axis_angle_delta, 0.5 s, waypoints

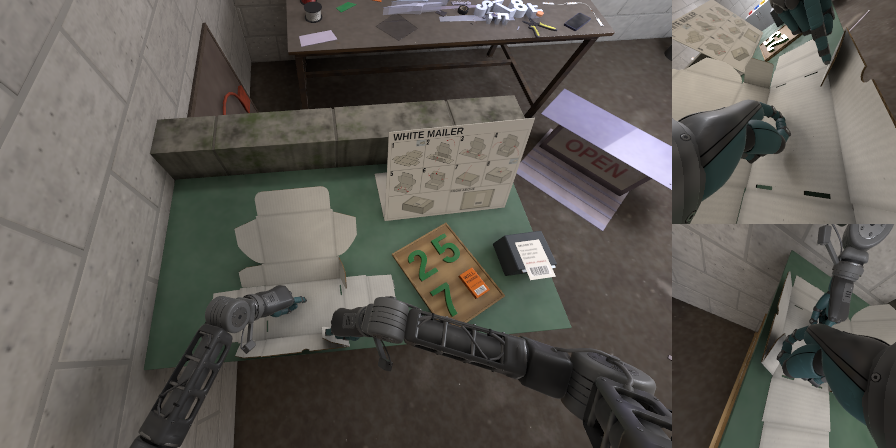R 265 -52 931, -5 -21 -98, 22 95 -22, 0, tips 33 78 95, 29 110 121, 6 40 64, -10 38 59. L 348 138 874, -3 4 -100, -47 88 5, 0, tips 33 -78 95, 29 -110 121, 6 -40 64, -10 -38 59. Base. Head -5 66. Camera 220 -5 1737, 41 -4 -91, -9 -100 0

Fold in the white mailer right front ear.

right position: -0.1 0.0 5.5; rotation: 0.50 0.86 -0.12 0.1; thumb: 0.0 0.0 -0.1; index: 0.0 0.0 0.1; middle: 0.0 0.0 0.0; ring: 0.0 0.0 0.0
left position: -0.7 0.5 -1.2; rotation: 0.89 0.45 -0.01 3.3; thumb: 0.0 0.0 0.0; index: -0.2 1.9 0.5; middle: 0.0 0.0 0.0; ring: 0.0 0.0 0.0
base: 0.0 0.0 0.0
head: -0.2 0.0
